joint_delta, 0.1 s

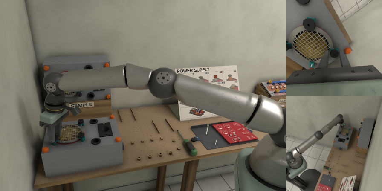R joints 6 76 45 32 -43 72 -168, 800 73 155, 14 6 -99, -8 100 5, 30. Torso joints 568. Base. Camera 295 597 670, 26 -85 -45, -95 -31 4

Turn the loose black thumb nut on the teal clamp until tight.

R499501500497501503500500 B500500500
